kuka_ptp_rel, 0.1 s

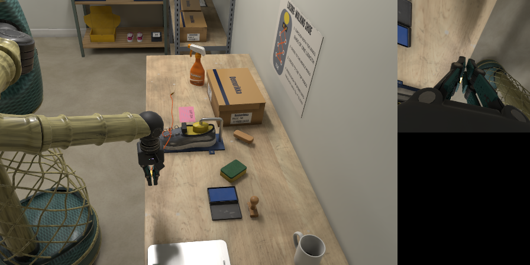R joints 72 125 86 123 -88 -67 -63, 268 -708 159, 3 5 -100, -86 50 0, 6. Torso joints 778. Base. Camera -181 -1414 1032, 53 57 -63, 75 -66 4

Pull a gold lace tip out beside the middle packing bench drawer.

PTP_REL {A1 -0.17, A2 2.00, A3 0.33, A4 -0.70, A5 0.57, A6 -0.57, A7 -2.71}
GRIP(0.0)
